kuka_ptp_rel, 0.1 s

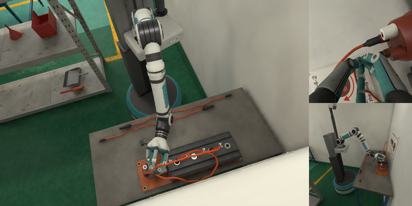R joints 20 55 96 -154 64 63, 750 -364 1009, 72 -69 1, 67 69 -26, 6, tips 0 -4 147, 10 -3 142, 9 13 146, -7 12 145, -9 -1 143. Torso joints 704. Base. Camera 853 -335 1828, -42 16 -89, 51 85 -9

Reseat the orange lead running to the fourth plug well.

PTP_REL {A1 -0.03, A2 0.36, A3 -0.25, A4 0.01, A5 0.09, A6 0.03}
GRIP(33.6)
